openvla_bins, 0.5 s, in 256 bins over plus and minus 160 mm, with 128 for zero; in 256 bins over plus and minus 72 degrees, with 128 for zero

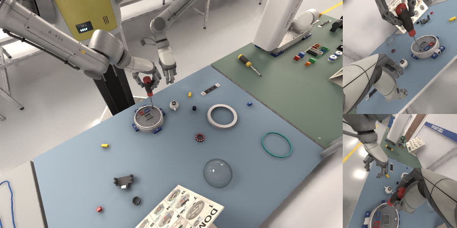R -98 -128 721, 5 57 82, 98 -20 7, 26, tips 15 28 133, 25 69 135, 7 71 135, -11 65 132. L -23 -188 893, 4 59 81, -40 -73 55, 42, tips 14 -22 134, 26 -80 135, 7 -80 135, -11 -44 71. Base. Camera 705, -4 -59 -81

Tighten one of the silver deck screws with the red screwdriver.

128 129 127 129 137 140 27 128 128 128 128 128 128 128 128 128 128 128 128 128 128 128 128 128 128 103 128 128 128 128 128 128 128 128 128 128 128 128 128 128 128
